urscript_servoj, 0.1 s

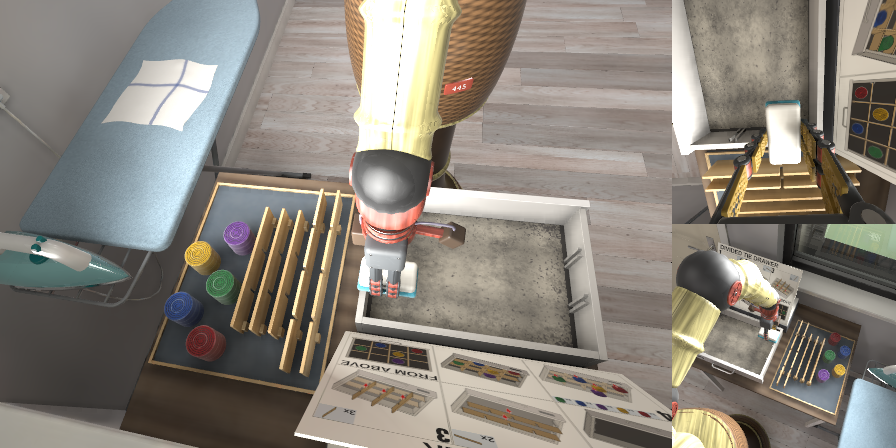R joints 26 34 34 84 0 28 87, 556 -261 136, 0 0 -100, 92 -39 0, 49. Torso joints 415. Camera 773 -332 728, -49 1 -87, 22 97 -11
servoj([0.4607, 0.5893, 0.5871, 1.4651, -0.0062, 0.4951, 1.5214])
rq_move(161)
set_torso([0.415])

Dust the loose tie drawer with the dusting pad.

servoj([0.4274, 0.6129, 0.5790, 1.4387, 0.0105, 0.5024, 1.5402])
rq_move(179)
